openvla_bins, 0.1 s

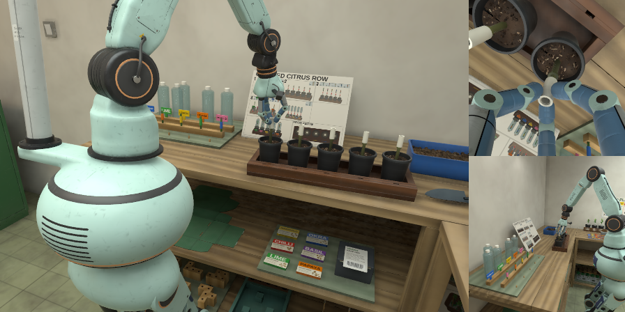R 123 -122 1069, 15 83 54, -96 -1 29, 11, tips 0 -13 146, 12 7 146, -12 7 146. Base. Camera 474, 2 -92 -39

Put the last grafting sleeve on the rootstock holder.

128 130 129 128 128 128 0 128 128 128 128 128 128 128 128 128 128 128 128
